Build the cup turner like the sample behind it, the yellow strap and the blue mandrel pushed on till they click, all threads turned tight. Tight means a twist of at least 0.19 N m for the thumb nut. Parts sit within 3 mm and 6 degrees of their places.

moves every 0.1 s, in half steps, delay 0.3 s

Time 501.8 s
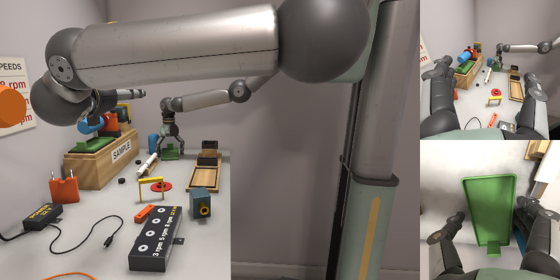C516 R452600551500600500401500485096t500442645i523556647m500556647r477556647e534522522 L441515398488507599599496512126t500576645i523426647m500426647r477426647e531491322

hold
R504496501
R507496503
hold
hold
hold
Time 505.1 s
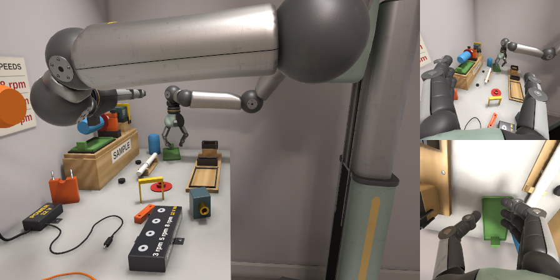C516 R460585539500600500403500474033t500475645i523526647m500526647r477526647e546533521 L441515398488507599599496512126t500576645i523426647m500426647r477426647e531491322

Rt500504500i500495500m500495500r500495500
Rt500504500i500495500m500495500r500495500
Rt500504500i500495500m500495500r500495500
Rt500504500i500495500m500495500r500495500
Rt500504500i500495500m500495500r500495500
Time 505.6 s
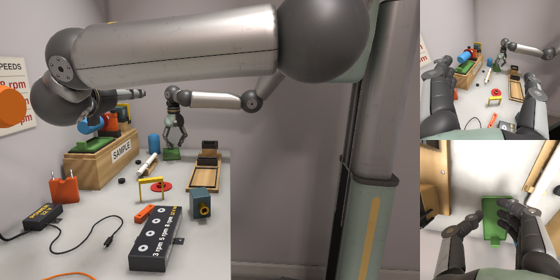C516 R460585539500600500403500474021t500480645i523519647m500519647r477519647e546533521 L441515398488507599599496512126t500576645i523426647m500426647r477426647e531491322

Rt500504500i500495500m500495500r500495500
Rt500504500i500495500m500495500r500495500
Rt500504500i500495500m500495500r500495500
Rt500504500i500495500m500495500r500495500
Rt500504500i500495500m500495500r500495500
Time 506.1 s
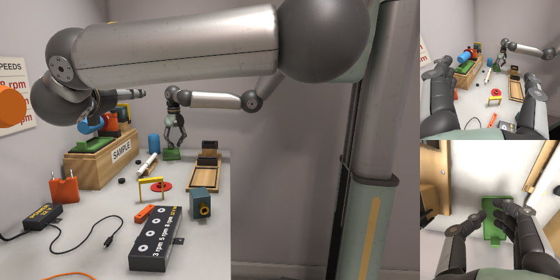C516 R460585539500600500403500474009t500486645i523512647m500512647r477512647e546533521 L441515398488507599599496512126t500576645i523426647m500426647r477426647e531491322

R501504504t500504500i500495500m500496500r500496500
R496516513500504500500t500504501i500497500m500497500r500497500
R490528522500508500500t500502499i500498499m500498499r500498499
R485538529500510502500t500510495i500494497m500493497r500494497
R487540527500508502500t500507497i500496499m500494498r500496499
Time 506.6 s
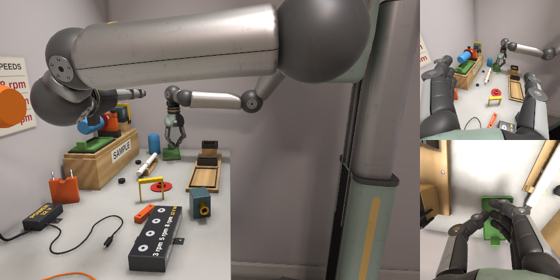C516 R460586539500600500403500474000t500490645i523505647m500506647r477505647e546533521 L441515398488507599599496512126t500576645i523426647m500426647r477426647e531491322

R493538518500506500500t500503499i500499500m500496499r500499500
R499532504
R504526489
R509516472t500502499
R511506457m500496498
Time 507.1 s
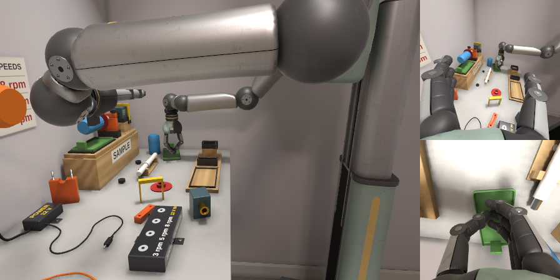C516 R456597545501600500402500481000t500493644i523501646m500507648r477502646e541529520 L441515398488507599599496512126t500576645i523426647m500426647r477426647e531491322

R513502447
R512500445t500502499
R514500445m500497499
R512500445
R512500445
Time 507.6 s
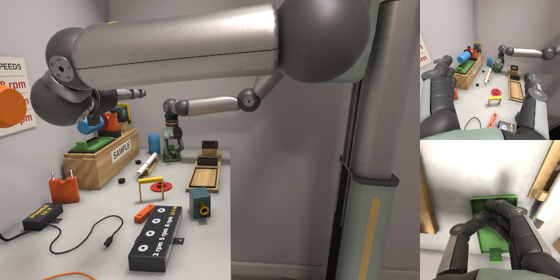C516 R458600535500600500402500481000t500492645i523502646m500506647r477502646e544532515 L441515398488507599599496512126t500576645i523426647m500426647r477426647e531491322

R512500445
R513498447t500502499
R513496447
R509486462
R504462491
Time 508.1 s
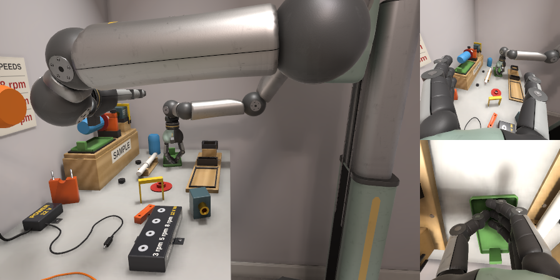C516 R461600518500600500402500481000t500492645i523502646m500506647r477502646e548535510 L441515398488507599599496512126t500576645i523426647m500426647r477426647e531491322

R499442518
R498434533
R498440533
R497452529
R499468518
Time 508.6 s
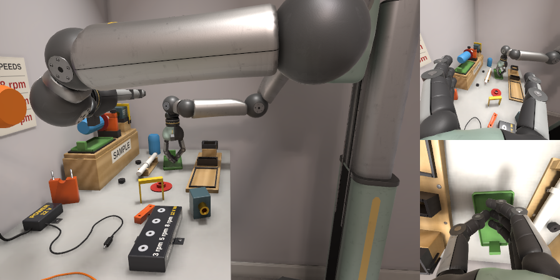C516 R461589516500600500402500481000t500492645i523502646m500506647r477502646e549536513 L441515398488507599599496512126t500576645i523426647m500426647r477426647e531491322

R501484508
hold
hold
hold
Rt500499500i500504502m500499500r500504502
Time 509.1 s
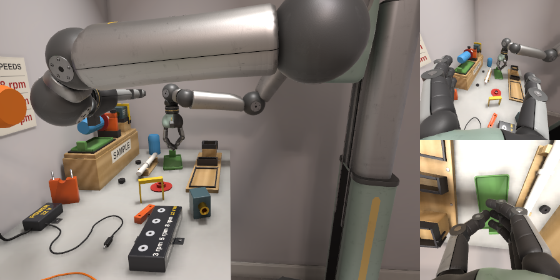C516 R461582520500600500402500481000t500492645i523502646m500506647r477502646e548535517 L441515398488507599599496512126t500576645i523426647m500426647r477426647e531491322

Rt500488504i500520506m500515504r500520506
Rt500464508i500556506m500531506r500556506
Rt500447504i500587488m500558501r500586488
Rt500448498i500574481m500546498r500574481
Rt500462494i500544481m500535494r500544481
Rt500477494m500519494r500516490
Rt500487496i500511492r500511492
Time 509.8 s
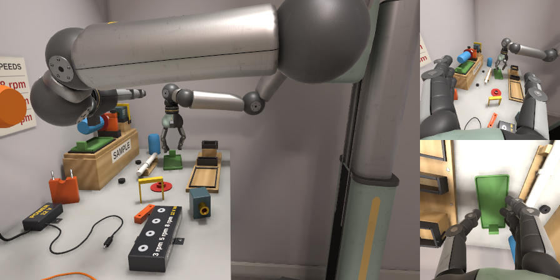C516 R461582520500600500402500481089t500448652i523580645m500555652r477579645e548535517 L441515398488507599599496512126t500576645i523426647m500426647r477426647e531491322

Rt500493497i500508493r500508494
R501498506500496500500t500499498m500499499r500506495
R500498512500484500500t500504499m500494500
R499498518500470502500t500508499m500491500
R498498525500458502500t500510500m500490500
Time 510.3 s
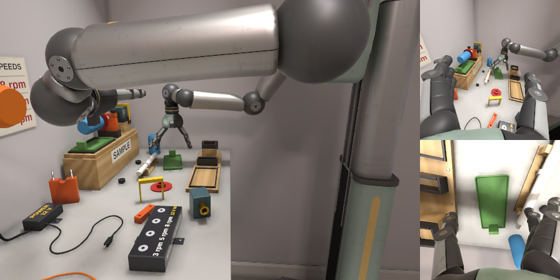C516 R461582521500600500402500480126t500426646i523600631m500573647r477602630e547535517 L441515398488507599599496512126t500576645i523426647m500426647r477426647e531491322

R497498529500452500500t500510500m500490500
R495498529500450500500t500508500i500504496m500489500
R495498529500448500500t500507500m500489500
R495500529500448500500t500506500m500489500
R495498529500450500500t500506499m500489499
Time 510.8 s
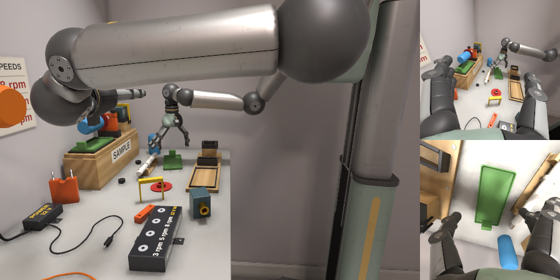C516 R459582526500600500414500449103t500438646i523598633m500559647r477599632e547534518 L441515398488507599599496512126t500576645i523426647m500426647r477426647e531491322

R495498529500450500500t500507499m500489499
R498498531500450502500t500508499m500489500
R498498531500448502500t500509500m500489501
R497498529500450500500t500509500m500488500
R496498531500450500500t500509500m500488500
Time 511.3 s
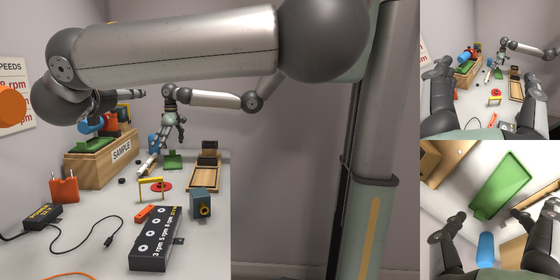C516 R457582534500600500448500415077t500447645i523598633m500542646r477599632e546533519 L441515398488507599599496512126t500576645i523426647m500426647r477426647e531491322

R496498531500450500500t500509500m500494500
R496498531500448500500t500509500m500495500
R496500525500454500500t500510500m500496500
R498504521500466502500t500511500
R500504512500478502500t500512500
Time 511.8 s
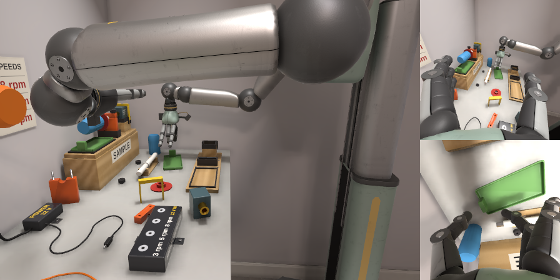C516 R455582543501600500498500400050t500460645i523598633m500528647r477599632e543531522 L441515398488507599599496512126t500576645i523426647m500426647r477426647e531491322

R503502506t500504499i500504497m500491498r500502498
R502498502500498500500t500501500i500505496m500499500r500503497
Rt500502500m500501500
Rt500504499i500502498m500498499
R502506502t500501500m500500501
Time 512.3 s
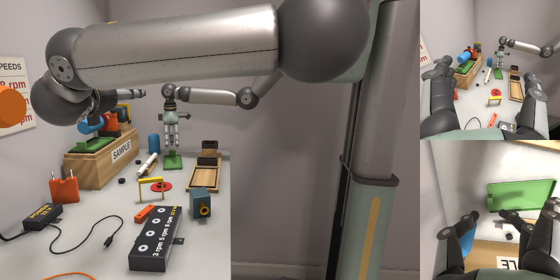C516 R455583545500600500517500401032t500471645i523600632m500521646r477599632e543530524 L441515398488507599599496512126t500576645i523426647m500426647r477426647e531491322

R502520502t500503500
R502532502500500498500t500502500m500498500
R502540502t500511498i500499500m500485495r500501499
R502540502t500502500i500502498m500501500r500504497
R502538502t500501500i500504496m500504501
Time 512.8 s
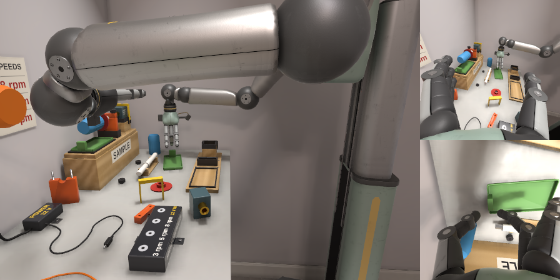C516 R455586545500600500516500401031t500473645i523600631m500522647r477599632e542530524 L441515398488507599599496512126t500576645i523426647m500426647r477426647e531491322

R502526502i500503498
R502512502t500499501i500503498
Ri500504497
Ri500502498
hold
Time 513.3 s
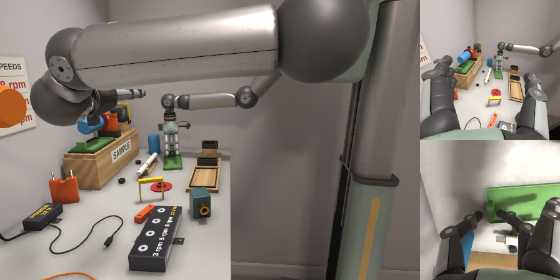C516 R455595545501600500516500401026t500477644i523600632m500521646r477602630e542529525 L441515398488507599599496512126t500576645i523426647m500426647r477426647e531491322

Rt500503500m500497500
Rt500505500m500496500
Rt500505500m500495500
Rt500505500m500495500
Rt500505500m500495500
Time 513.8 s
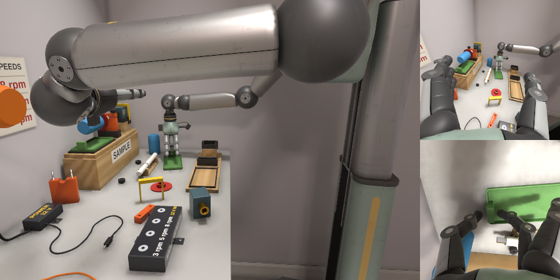C516 R455596545501600500516500401023t500478645i523602629m500519646r477603629e542529525 L441515398488507599599496512126t500576645i523426647m500426647r477426647e531491322

Rt500505500m500495500
Rt500505500m500495500
Rt500505500m500495500
Rt500506497m500491496r500499501
Rt500521489i500495504m500469481r500496503
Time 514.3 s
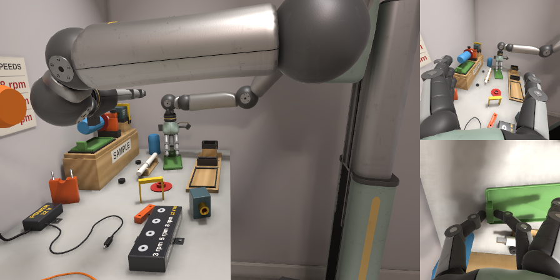C516 R455595545501600500516500401010t500485646i523602629m500513647r477603629e542529525 L441515398488507599599496512126t500576645i523426647m500426647r477426647e531491322

R504492499t500533478i500494505m500453462r500494505
R502474500t500536474i500494505m500450455r500494505
R504450499498502500500t500536475i500494505m500450456r500494505
R510426498498506500500i500494505r500494505
R523426490500518500500t500534477i500493505m500449455r500493505
R542450476500536500500i500493504r500494504
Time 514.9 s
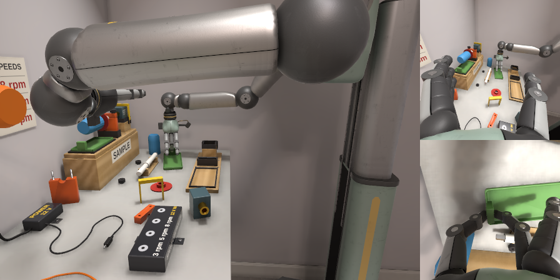C516 R455590545501600500516499401005t500489643i523596635m500512646r477596635e542530524 L441515398488507599599496512126t500576645i523426647m500426647r477426647e531491322

R555476466500550500500
R560492463500554498500i500495503r500496502e551534491
R561498465500554498500i500493504r500496502
R561500465500556498500r500496502
R558500463500556500500r500495503
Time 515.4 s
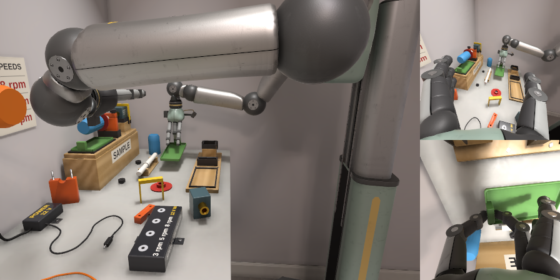C516 R465579538500600500482500402005t500489643i523587641m500512646r477588641e552537520 L441515398488507599599496512126t500576645i523426647m500426647r477426647e531491322

R556500461500556500500
R553500456500554500500
R548498449498554500500
R545498445498556498500
R543498443500556498500
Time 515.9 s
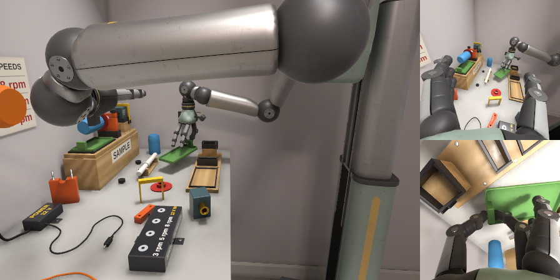C516 R480579527500600500435500424005t500489643i523581644m500512646r477582644e567544520 L441515398488507599599496512126t500576645i523426647m500426647r477426647e531491322

R540498442500556500500
R540500442498554500500
R538498442498554500500
R536498441500556498500
R530498440500556498500
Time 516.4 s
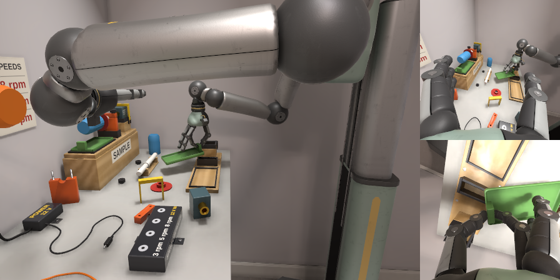C516 R491579512500600500406500466005t500489643i523581644m500512646r477581644e575546523 L441515398488507599599496512126t500576645i523426647m500426647r477426647e531491322

R522498441500554500500e499500494
R516498440500554500500e497502484
R511498439498556500500e492502481
R509498439498556500500e487500484
R510498441498554500500e485498484
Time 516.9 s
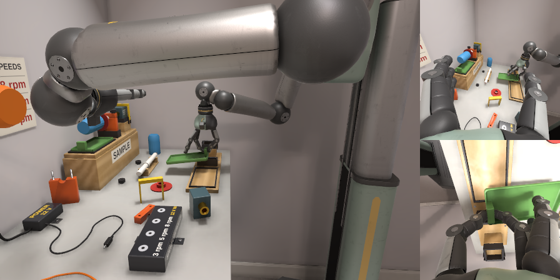C516 R498579495501600500401501517005t500489643i523581644m500512646r477581644e577546523 L441515398488507599599496512126t500576645i523426647m500426647r477426647e531491322

R510498441500556500500t500533478i500498500m500449454e485498482
R508498442500556500500e480496481
R504498444500556500500e476496482
R497498452500556500500i500499501e474494480
R492498457500556500500
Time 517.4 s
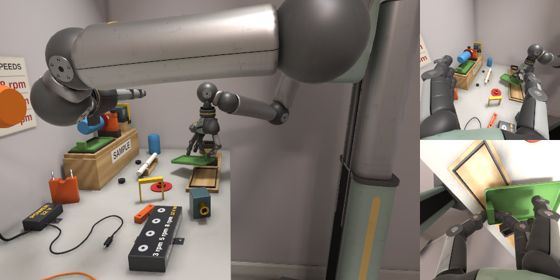C516 R500579478501600500423501564005t500489643i523579645m500512646r477581644e573546519 L441515398488507599599496512126t500576645i523426647m500426647r477426647e531491322

R490498459500556500500
R491498461500556502500
R491498461500554502500
R489500461500556500500
R489502461500554500500
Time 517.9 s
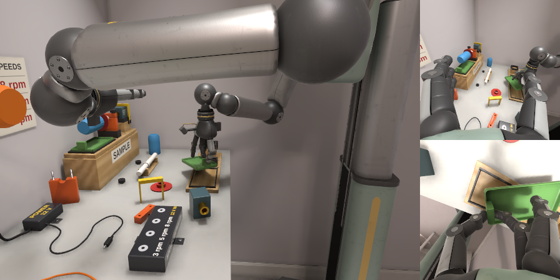C516 R498579466501600500465500594005t500489643i523578645m500512646r477581644e565544515 L441515398488507599599496512126t500576645i523426647m500426647r477426647e531491322

R492512469500544500500
R497526484500524500500
R502528498
R502514502
hold
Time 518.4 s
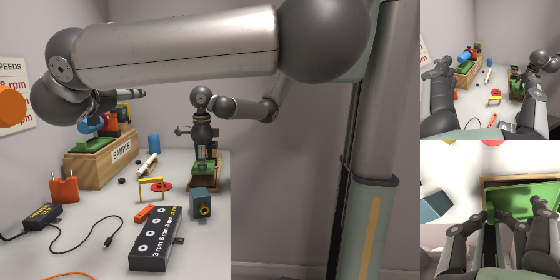C516 R495582457501600500506500600005t500489643i523578645m500512646r477581644e560542508 L441515398488507599599496512126t500576645i523426647m500426647r477426647e531491322

hold
Rm500449453
R502504502502500502500
R502512502508500501500
R504518499514502501500
R502522498516502501500
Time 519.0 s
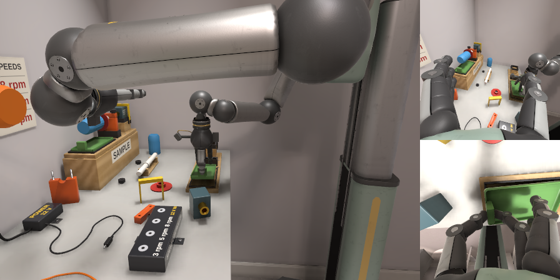C516 R495585457501600500506500600005t500489643i523578645m500512646r477581644e561542508 L441515398488507599599496512126t500576645i523426647m500426647r477426647e531491322

R502524500514500501500
R502522502508500501500
R502516502
hold
hold
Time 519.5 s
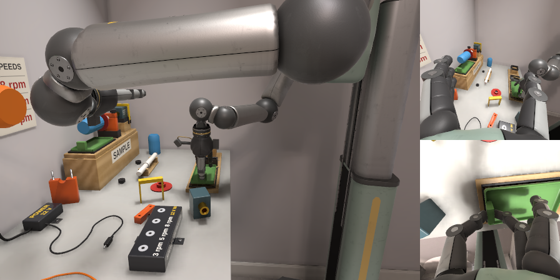C516 R495591457500599512506488599005t500489643i523578645m500512646r477581644e558541507 L441515398488507599599496512126t500576645i523426647m500426647r477426647e531491322

hold
R502500502t500527484m500455464
Rt500511495m500479490
Rt500499500m500499500
Rm500501500
hold
R502498502t500499500
R502486502t500498500m500501500
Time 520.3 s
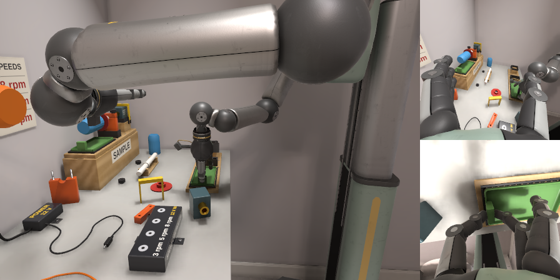C516 R495592457500599512507488599010t500487643i523578645m500514647r477581644e559541506 L441515398488507599599496512126t500576645i523426647m500426647r477426647e531491322

R502470500t500493500i500507496m500506499r500506497
R502448498t500491501i500514492m500507500r500512493
R502436498t500493501i500517490m500505500r500511493e487494506
R504446497t500497501i500513491r500513490e515508491
R504460499t500499501i500512491e536516473
R502478502r500509492e530512474
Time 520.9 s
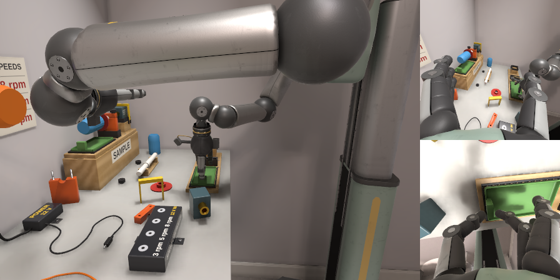C516 R494584457500599513507487599022t500480644i523587641m500520646r477589640e556540509 L441515398488507599599496512126t500576645i523426647m500426647r477426647e531491322

Ri500506495r500507494
hold
Rr500506495
hold
hold
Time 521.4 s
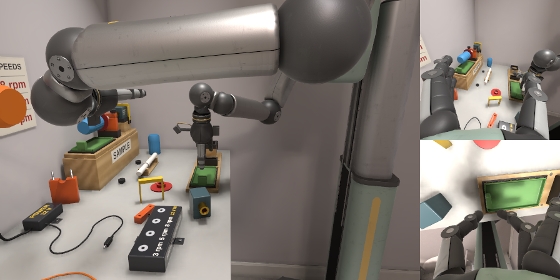C516 R495577456500599512507488599025t500478645i523602630m500521646r477597634e561542505 L441515398488507599599496512126t500576645i523426647m500426647r477426647e531491322

R513494516492504503500 L513504504496502511500t500496500i500504500m500504500r500504500
R523492535485508507500r500501499 L520514507490504524500t500493500i500507500m500507500r500507500
R537492560479512510500 L526522509484506535500t500490500i500510500m500510500r500510500
R551494578476516511500 L533528512482506544500t500490500i500510500m500510500r500510500
R558504585481516509500 L535530512480506548500t500491500i500510500m500510500r500510500
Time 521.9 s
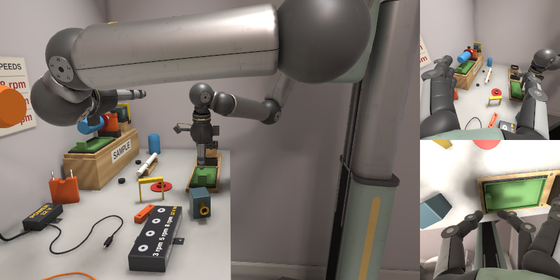C516 R496577458499600509509491599025t500478645i523602629m500521646r477602630e566544508 L442516398489508599599502511126t500573645i523429647m500429647r477429647e532490321

R564518584489516506500r500502498 L537532512478508549500t500492500i500510500m500510500r500510500
R569530575496514501500 L534532510478508549500t500494500i500511500m500511500r500511500
R571540568501510494500 L534534510478508549500t500494500i500511500m500511500r500511500
R576548559504506491500 L535534512480510548500t500493500i500510500m500510500r500510500
R580554550504504487500 L535534512480514548500t500492499i500504500m500504500r500504500
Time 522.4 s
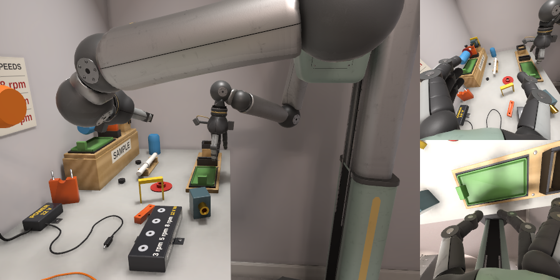C516 R510579479491599493523509597025t500478645i523602629m500521646r477601631e593549521 L450524401489522597590544501098t500560646i523444647m500444647r477444647e536483317

R581556542505504485500 L535534512478516547500t500492499i500504500m500504500r500504500
R584558538505502485500 L533532512478518547500i500500499m500500499r500500499
R587558529505500483500 L533534512478518547500t500492501i500507500m500507500r500507500
R589556520503500481500 L535532512478518545500t500501500i500501500m500501500r500501500
R590554516503498481500 L534532510478520545500t500499500
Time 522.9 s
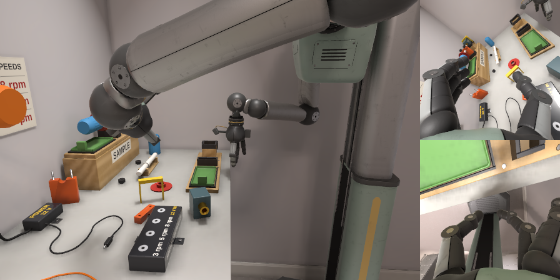C516 R531593492502600497528503596025t500478645i523602629m500521646r477601631e614546526 L458534403487535593561577479079t500551645i523455647m500455647r477455647e539476314

R590554514502496479500 L532532510480520544500t500496500i500501500m500501500r500501500
R592556514502496479500 L533534512478522545500t500497500i500499500m500499500r500499500
R592552514502498479500 L535534512477524543500
R594548511502498479500 L535532512479526540500
R595542507502496479500 L533532512479528540500
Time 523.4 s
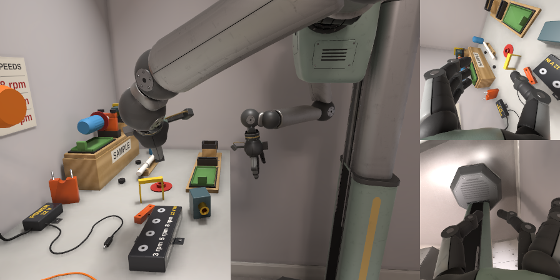C516 R558610498521598499526495596025t500478645i523602629m500521646r477601631e628542525 L467545406486549586515587453071t500546645i523457647m500457647r477457647e540471313

R598536504500496480500 L533532512477528541500
R602530504498496480500 L533532512477528539500
R604528501498496480500 L534534510479530538500
R604526499498496478500 L533534512479530538500
R604526501500496478500 L533534512479532538500
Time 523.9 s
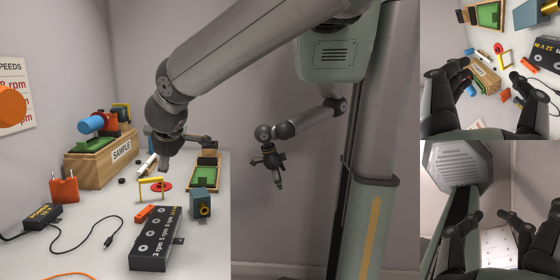C516 R584620500540592501521490597025t500478645i523602629m500521646r477601631e640537523 L476555409486561578469572438072t500546645i523456647m500456647r477456647e540472313

R602528502500496480500 L533532512478534537500
R598528502498496480500 L533532512478536535500
R591524500499496482500 L533532512477536533500
R569518502499498486500 L530532511477536533500
R547512502498498490500 L531534513477538533500
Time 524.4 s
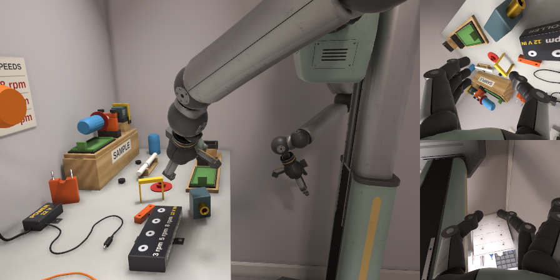C516 R609627499556583502516487598025t500478645i523602629m500521646r477601631e649531518 L483564411486570570433545441072t500546645i523456647m500456647r477456647e540476314

R523506502 L533534512477538533500
L531532513479534530500
L524532510484526521500
L516528507490516512500
L507516503495506507500
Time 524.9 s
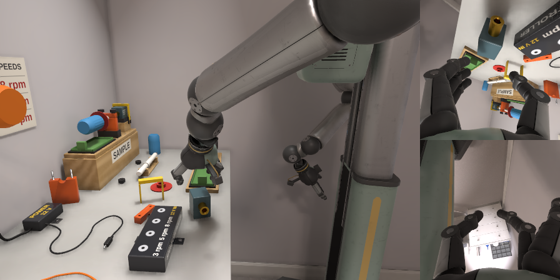C516 R623630499563578502513487598025t500478645i523602629m500521646r477601631e652530516 L492574414485580558406507466072t500546645i523456647m500456647r477456647e540483316

L502506502
hold
hold
hold
hold
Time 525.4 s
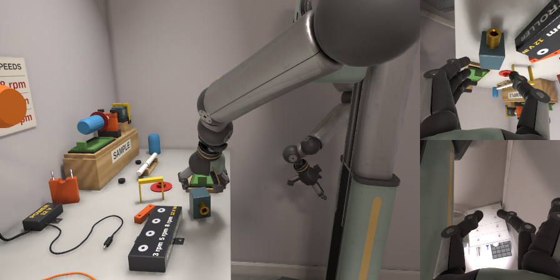C516 R623630499563578502513487598025t500478645i523602629m500521646r477601631e652530516 L494579415484582555404500472072t500546645i523456647m500456647r477456647e540487316

L502496502
R500502500
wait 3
L499514506t500497500i500502500m500502500r500502500
L496530511t500494500i500503500m500503500r500503500
L495542515t500500499i500501500m500501500r500501500
